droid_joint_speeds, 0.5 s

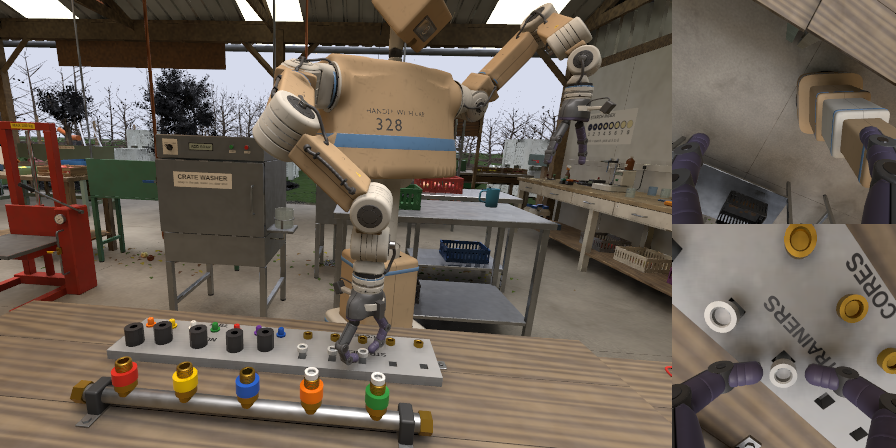R joints 68 27 -117 80 -51 -13 38, 348 -258 869, 0 0 -100, -25 97 0, 32, tips 0 -24 130, 0 24 130. L joints -16 144 19 126 -51 36 -114, 303 360 1260, 0 0 -100, 0 -100 0, 126, tips 0 75 146, 0 -74 147. Torso joints 702. Base. Camera 848 -580 1275, -87 44 -23, 44 90 4

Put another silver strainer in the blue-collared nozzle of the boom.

[0.00, 0.00, 0.00, 0.00, 0.00, 0.00, 0.00, 0.87, 0.000, 0.014, 0.000, 0.000, -0.018, 0.000, 0.00, 0.00, 0.00, 0.00, 0.00, 0.00, 0.00, 0.00, 0.000, 0.000, 0.000, 0.000, 0.000, 0.000, 0.000, 0.000, 0.000, 0.000]
